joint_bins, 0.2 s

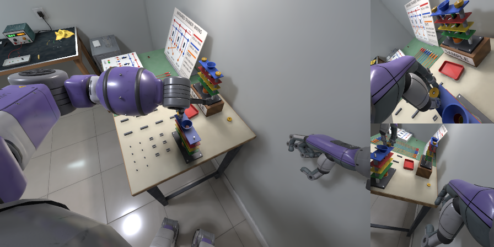R joints 26 93 -39 133 67 -32 28, 327 -248 202, -7 16 -98, 91 42 0, 30, tips 16 16 107, 16 78 108, 6 44 74, -10 40 66. L joints 74 43 -84 120 30 -95 97, 436 137 170, -1 1 -100, -93 -38 0, 19, tips 15 -27 125, 24 -62 126, 6 -61 126, -10 -40 66. Torso joints 522. Base. Camera 94 19 605, 56 16 -82, 27 -96 0

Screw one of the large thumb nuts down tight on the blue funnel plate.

128 128 128 128 128 128 128 80 128 128 128 128 128 128 128 128 128 128 128 128 134 153 121 133 138 192 62 5 129 118 125 127 131 126 127 132 127 128 128 126 128 128 128 128
